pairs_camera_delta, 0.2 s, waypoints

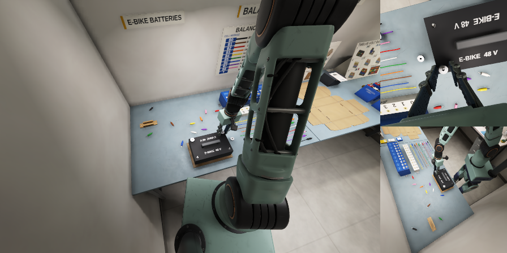R 193 31 763, 0 55 83, -95 27 -18, 33. Base. Camera 753, 0 -56 -83

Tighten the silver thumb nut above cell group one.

position x=+1 y=+0 z=+0 rotation rx=+0.0 ry=-2.3 rz=-3.4
